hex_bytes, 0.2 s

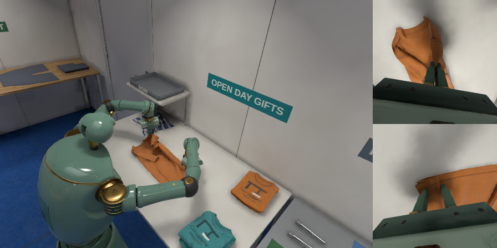R 72 980 929, 0 100 -1, -62 0 -78, 32. L -180 866 1127, 9 100 2, 95 -9 31, 4. Base. Camera 997, 3 56 83, 100 -5 0

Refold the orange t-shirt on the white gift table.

7FA7DF80380A80C800C7E800800800800800800F35800800800
